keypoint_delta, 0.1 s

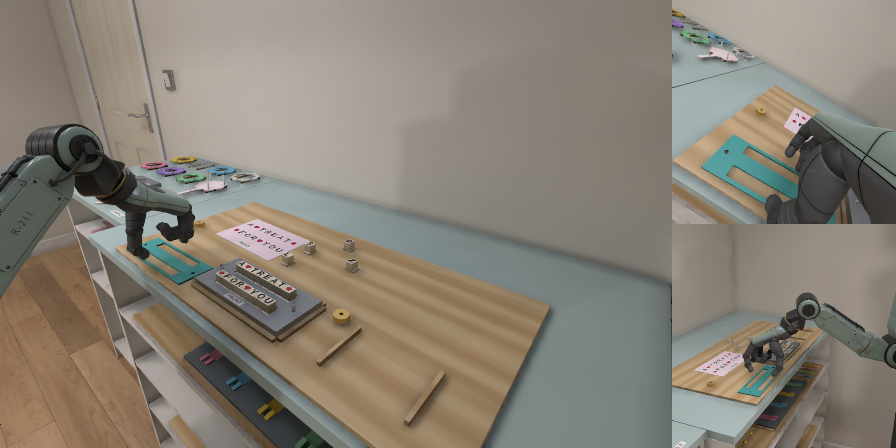R -350 320 637, -12 98 12, 63 -2 78, 41, tips 20 15 142, 20 98 143, 8 52 89, -13 48 80. Base. Camera 1220, 0 40 92, 100 1 0

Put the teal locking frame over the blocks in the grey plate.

R500506500497500497503500504t499500500i500500500m500500500r500500500 B500500500
